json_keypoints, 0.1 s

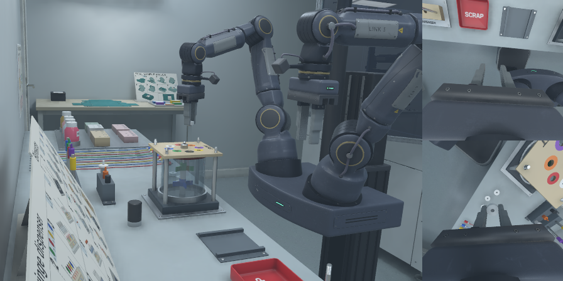R 362 -237 223, 0 -1 -100, 75 66 0, 25. L 308 340 280, 0 0 -100, 0 -100 0, 34. Base. Camera 838 1057 432, -39 -90 -19, -92 39 5
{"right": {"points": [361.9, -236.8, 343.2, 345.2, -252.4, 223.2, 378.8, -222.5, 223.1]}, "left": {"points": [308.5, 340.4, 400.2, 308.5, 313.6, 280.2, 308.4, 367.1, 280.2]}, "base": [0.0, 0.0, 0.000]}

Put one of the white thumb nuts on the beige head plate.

{"right": {"points": [366.8, -192.3, 342.6, 361.5, -201.2, 222.6, 371.6, -183.9, 222.5]}, "left": {"points": [308.6, 340.2, 400.2, 308.7, 313.3, 280.2, 308.6, 366.9, 280.2]}, "base": [0.1, 0.0, 0.000]}
